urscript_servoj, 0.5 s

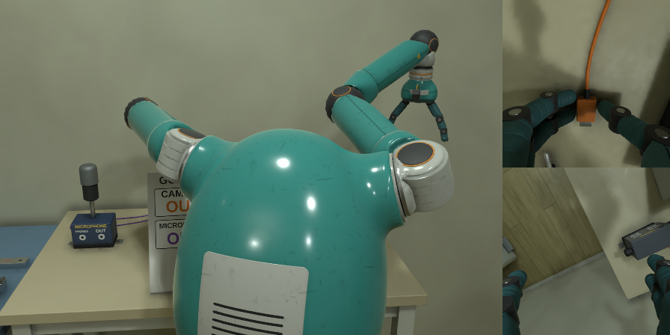R joints 126 -13 92 77 -95 -115 -130, 529 -202 343, 0 0 -100, 0 100 0, 126, tips 0 -75 146, 12 74 147, -12 74 147. L joints 94 72 -108 76 109 -58 48, 522 428 17, 0 1 -100, -86 -52 -1, 23, tips 0 21 145, 12 -19 147, -12 -19 147. Torso joints 463. Base. Camera -878 -247 687, 89 33 -31, 34 -94 -1
servoj([2.2014, -0.2337, 1.6130, 1.3507, -1.6544, -2.0024, -2.2735]) # right
rq_move(0) # right
set_thumb([0.000, -0.075, 0.146]) # right
set_index([0.012, 0.074, 0.147]) # right
set_middle([-0.012, 0.074, 0.147]) # right
servoj([1.6362, 1.2612, -1.8901, 1.3238, 1.8951, -1.0085, 0.8350]) # left
rq_move(208) # left
set_thumb([0.000, 0.021, 0.145]) # left
set_index([0.012, -0.019, 0.147]) # left
set_middle([-0.012, -0.019, 0.147]) # left
set_torso([0.463])
set_base([0.000, 0.000, 0.0000])

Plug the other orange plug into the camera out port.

servoj([1.6359, 1.2611, -1.8899, 1.3232, 1.8959, -1.0086, 0.8346]) # left
rq_move(252) # left
set_thumb([0.000, 0.004, 0.139]) # left
set_index([0.012, -0.004, 0.142]) # left
set_middle([-0.012, -0.004, 0.142]) # left
set_base([0.000, 0.000, -0.0001])
